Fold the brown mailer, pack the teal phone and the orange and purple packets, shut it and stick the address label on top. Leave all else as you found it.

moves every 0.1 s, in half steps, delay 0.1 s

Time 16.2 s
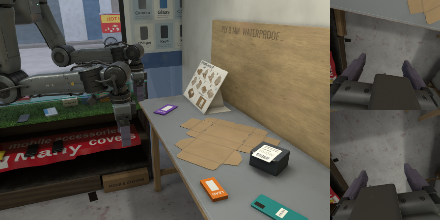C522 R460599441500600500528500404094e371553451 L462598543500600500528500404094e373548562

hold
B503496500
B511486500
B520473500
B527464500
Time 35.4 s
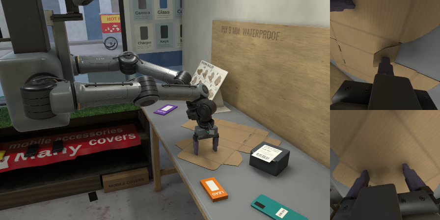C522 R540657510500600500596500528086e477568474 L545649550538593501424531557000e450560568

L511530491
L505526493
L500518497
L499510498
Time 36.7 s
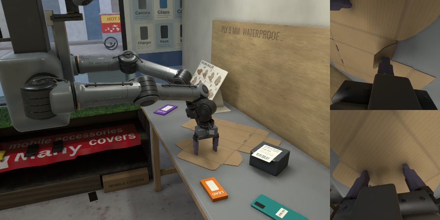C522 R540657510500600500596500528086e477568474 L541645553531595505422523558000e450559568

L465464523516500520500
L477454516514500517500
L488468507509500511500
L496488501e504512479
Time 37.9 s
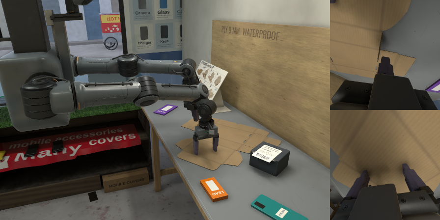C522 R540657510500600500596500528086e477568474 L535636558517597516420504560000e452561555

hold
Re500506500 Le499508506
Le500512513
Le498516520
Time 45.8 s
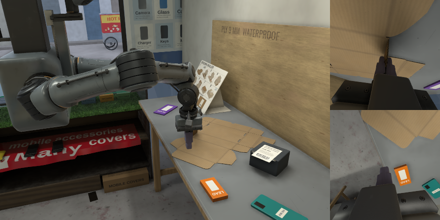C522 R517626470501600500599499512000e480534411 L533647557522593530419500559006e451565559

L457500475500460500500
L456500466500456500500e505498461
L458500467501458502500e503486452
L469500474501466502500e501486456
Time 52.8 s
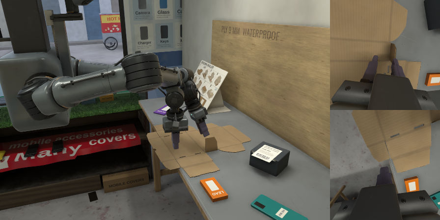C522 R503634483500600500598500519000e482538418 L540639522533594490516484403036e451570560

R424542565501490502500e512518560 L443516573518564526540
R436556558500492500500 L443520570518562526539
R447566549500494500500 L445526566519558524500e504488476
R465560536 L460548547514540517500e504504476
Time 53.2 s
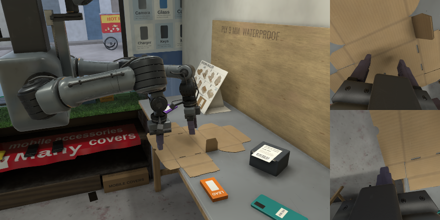C522 R486644497500600499596500527000e485543431 L527642539510599494471497404076e451566559

R482544522 L479566525507520509500e502522473
R492524506 L492560509504508505500e499526476
L498542501e499518483
L501532502e499516486
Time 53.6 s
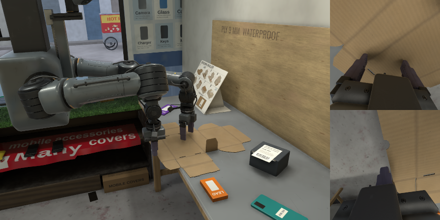C522 R481654503499600499596501528000e486549439 L522654546500600500453500412086e451569554

R500500500 L500526500e500514487
L500524500e498514491
Le499514496
hold
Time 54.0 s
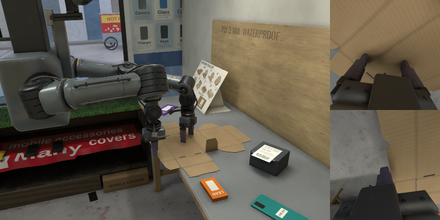C522 R481654503500600500596501528000e486550439 L522657546500600500453500412086e451570552

hold
R502508493500496500500
R504518486500492500500
R506522485500492500500
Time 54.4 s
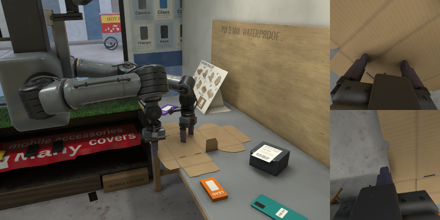C522 R481655502500600500596500529000e486550438 L522657546500600500453500412086e451570552

R508520488
R512512496502498499500
R512504503
R508496504
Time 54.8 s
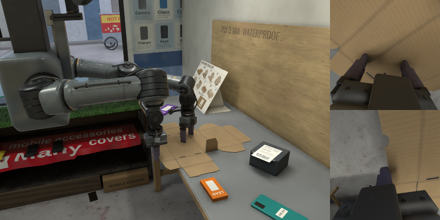C522 R483659500500600500594500533000e486552437 L522657546500600500453500412086e451570552

R507490502
R505482503
R507478505
R508472507
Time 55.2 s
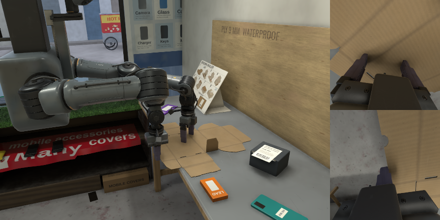C522 R484658500499600500594501533000e486552436 L522657546500600500453500412086e451570552

R511466507
R517458509
R524454511
R535456515e495470507
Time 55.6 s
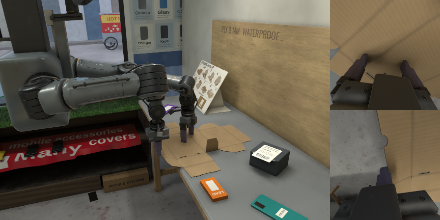C522 R486652501499600500594501533000e486548436 L522657546500600500453500412086e451570552

R542460518e494472512
R550470522
R552486520
R552502520
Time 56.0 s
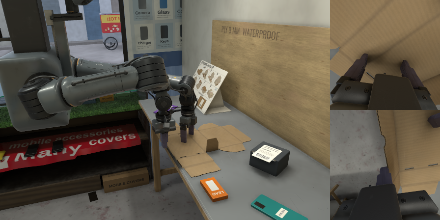C522 R494643504499600500594501534000e485543438 L522657546500600500453500412086e451570552

R548514518
R541518516
R537520514
R531526511
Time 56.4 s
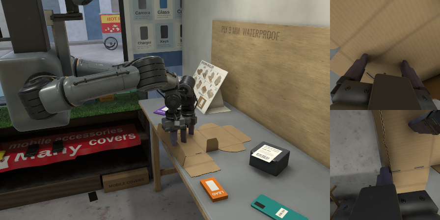C522 R504645508500600500594500533000e485545443 L522657546500600500453500412086e451570552

R527530509
R518534506
R514536504
R510538503
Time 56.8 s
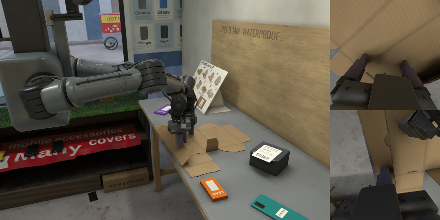C522 R510649510500600500594500533000e485548447 L522657546500600500453500412086e451570552

R507540502
R506540501
R503540500
R503538500
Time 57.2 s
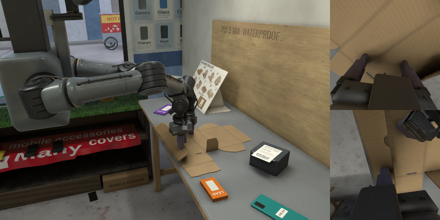C522 R511651510500600500594500533000e485550448 L522657546500600500453500412086e451570552

hold
hold
R496522498
hold
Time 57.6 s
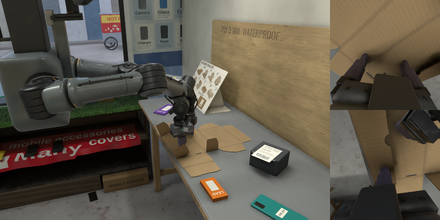C522 R512653510500600500594500533000e485551449 L522657546500600500453500412086e451570552

R495518497
R491502495498500501500e498490501
R484484492e499482493
R470470488e499474480
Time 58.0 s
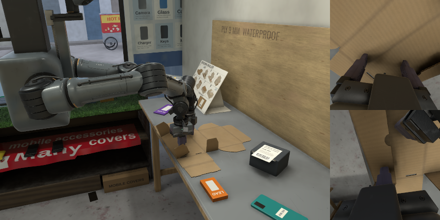C522 R512652510501600500594499533000e485550449 L522657546500600500453500412086e451570552

R459462484e500472472
R451466483e501478469
R444478478e501484466
R439506464e502496458
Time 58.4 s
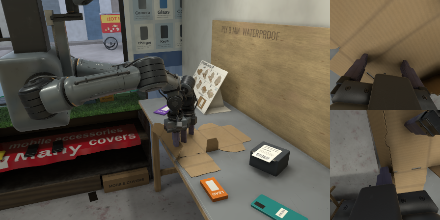C522 R504645508500600500594500533000e485545443 L522657546500600500453500412086e451570552

R439530452500500497500e505510448
R460540443508500481500e502510435
R483538442513500464500e500510429
R492526455512500467500
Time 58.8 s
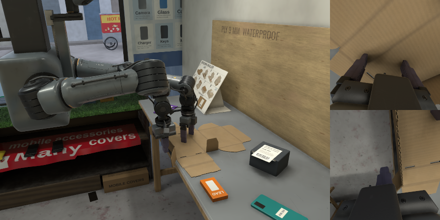C522 R493649498507600502594493533000e485545432 L522657546500600500453500412086e451570552

R499514473510500477500
R500508487504500486500
R499504496
hold
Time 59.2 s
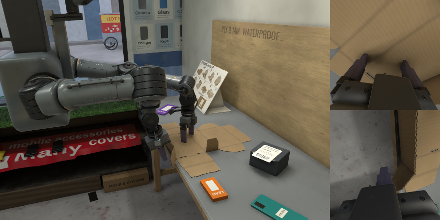C522 R493653491526596509591473532000e485547423 L522657546500600500453500412086e451570552

hold
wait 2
R498502497
hold
hold
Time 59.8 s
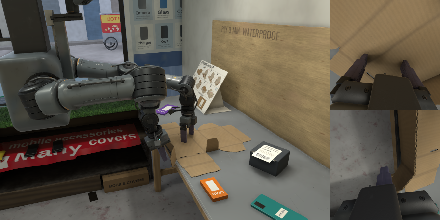C522 R493653491526596509591472532000e485547423 L522657546500600500453500412086e451570552

hold
R513506484
R532510472500498500500
R546510468
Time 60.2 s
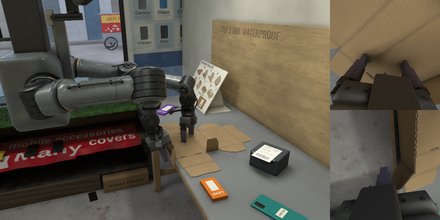C522 R495654489526596509591472532000e485548422 L522657546500600500453500412086e451570552

R554506475
R558504490e498498491
R557502504e502498509
R553500519500500503500e505502522
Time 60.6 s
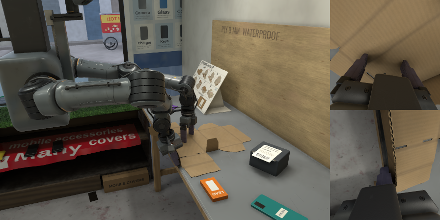C522 R507655485526596509590473533000e484548416 L522657546500600500453500412086e451570552

R548500528498500507500e507504538
R541502542494500518500e509506567
R528504552490500529500e509510595
R512504557488500530500
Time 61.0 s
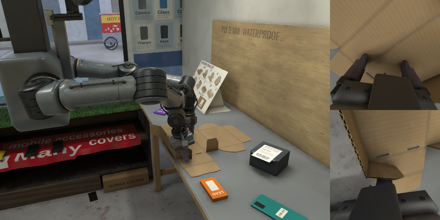C522 R517656493516599506593483534000e486549425 L522657546500600500453500412086e451570552

R498502555488500530500
R484504551489500531500
R475500545491500527500
R465500536494500518500
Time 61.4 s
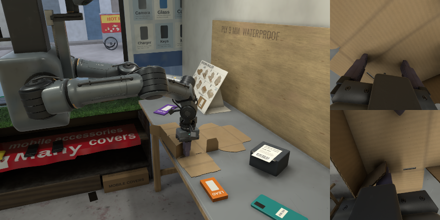C522 R517656505492600498594508534000e485553448 L522657546500600500453500412086e451570552

R458502528
R460502517498500501500
R463502509
R473500501
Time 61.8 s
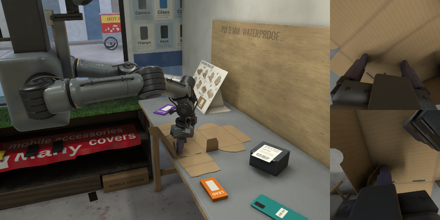C522 R509656510487599495593514534000e484555455 L522657546500600500453500412086e451570552

R482500499
hold
hold
hold
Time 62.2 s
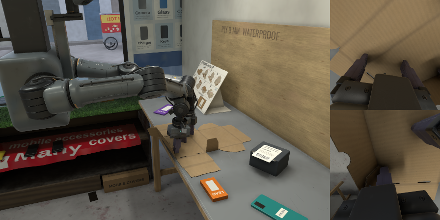C522 R506656510487599495593514534000e484554454 L522657546500600500453500412086e451570552

R500502497
R521502494
R544502488
R551500475502500493500
R546500458506500482500
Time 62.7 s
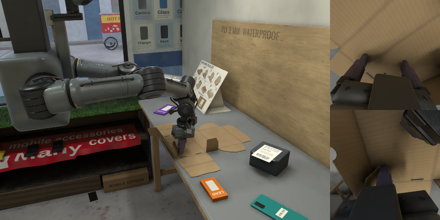C522 R512656509488599496593513534000e484555455 L522657546500600500453500412086e451570552

R532502447509500475500e512476419
R516498449510500471500e509474409 L496522498500502500460
R503486462510500477500 L494510499500506500460e500492523
R498472471506500485500 L493488501500510500460e500472551
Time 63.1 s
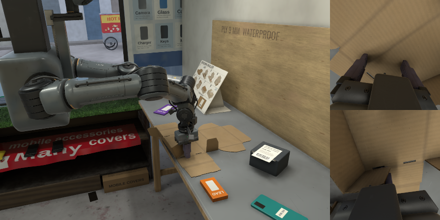C522 R518655498506600502594493534000e486551440 L522657546500600500453500412086e451570551

R495446478503500490500 L488450504500516500500e500446564
R495422484502502493500 L483416508500522500500e496416569
R501422512500504500500 L472408507500526497460e484402579
R500440546496504508540 L452422504502530496460e476416583
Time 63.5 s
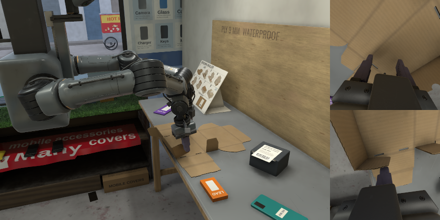C522 R518642494513599505593486533000e485544428 L519645547501600501441501419054e451558565

R496466579496506514540 L429450507505532493460
R495494593497510515540 L415480506508532488468
R495526583496508514540 L406494500510532487500e456464583
R495552565496506511540 L402496496510532487500e458466566
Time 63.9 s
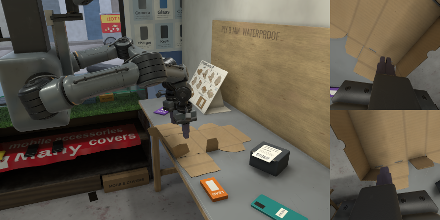C522 R517636511504600502596496528002e484541444 L503635548509599505424510436000e443544585

R499574537498504507540 L402498499508532488500e460478559
R500584513498502501540 L403502500508532488500e463484553
R500570500502500499538 L409514498508530488500e471492538
R500550497502500499500 L418532499508526488500
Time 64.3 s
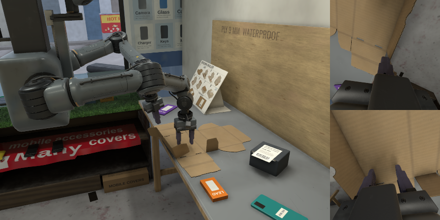C522 R517652518499600500597501526059e483552459 L482635548521597509412523457000e435538599

R503534498 L450558498505516493500
R501528502 L483582501502506499500
R500524500 L497574500
L498550501
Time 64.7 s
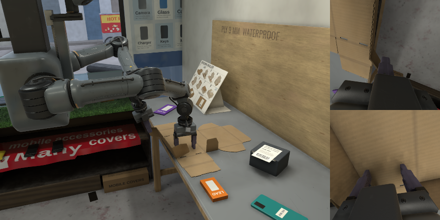C522 R517657518500600500597500525075e483557459 L473649548526596509410528467000e434544602

L500524503e505512496
L498508501e503500495
L500500500
hold
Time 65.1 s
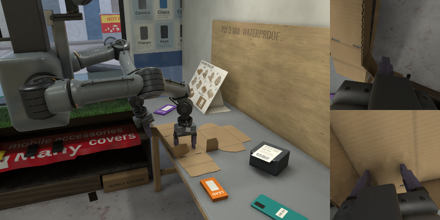C522 R517657518500600500597500525075e483557459 L473654548526596509410528467000e435549601

hold
hold
hold
L498498504
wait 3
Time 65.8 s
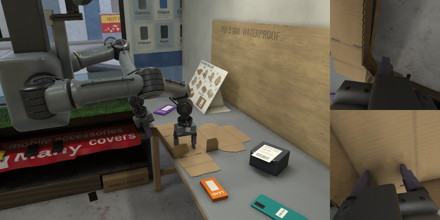C522 R517657518500600500597500526075e483557459 L473653548526596509410528467000e435548601

Le502494496
Le504478489
Le505464483
L500496503e505468481
L499484506e496472495
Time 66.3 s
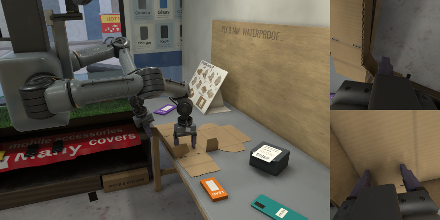C522 R517657518500600500597500526075e483557459 L473653548526596509410528467000e436544599

L499476511501502502500
L501476524
L506482533
L518490545
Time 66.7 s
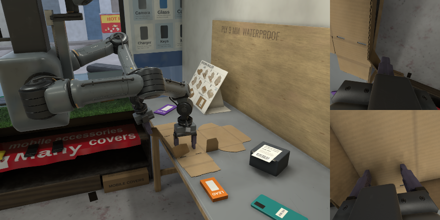C522 R517657518500600500597500526075e483557459 L474649550526596510409527468000e434539600

L528500549
L538506544e490496510
L546512532498500501500e502496496
L555518521498500501500e514510486
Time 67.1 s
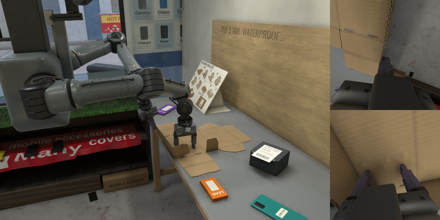C522 R517657518500600500597500526075e483557459 L479649560525596509409527468000e430538604

L556532512499498508500e529524472
L558530490493500521500
L556522474490500529500
L545514464488500530500
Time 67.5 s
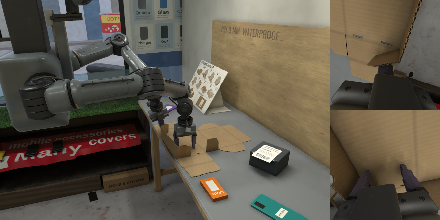C522 R517657518500600500597500526075e483557459 L492654562517598506407518467000e436542598

L532508457488500530500
L520504454491500530500
L509500450493500526500
L494500451494500515500
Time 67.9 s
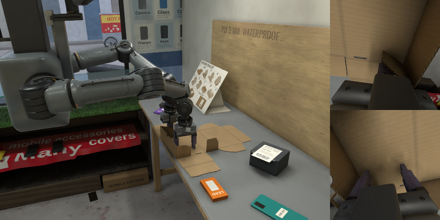C522 R517657518500600500597500525075e483557459 L500656552494600498406494467000e445549583

L484500457e508494471
L479500463500500503500e503486485
L479500473e501490494
L482500484
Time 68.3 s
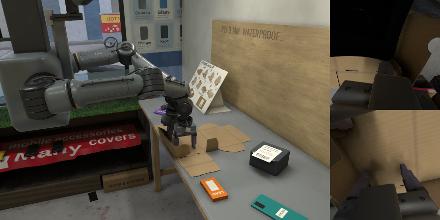C522 R517657518500600500597500525075e483557459 L497656543486599496407486467000e448549575

L489500493
L494500499
L497500500
L497500500
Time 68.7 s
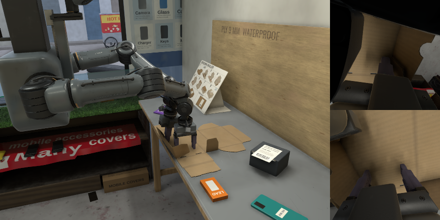C522 R517657518500600500597500525075e483556459 L495656540486599495407486467000e448549576

L502500506500500500500
L517500522
L526500543500500497500e497516512
L520500558503500490500e488512540
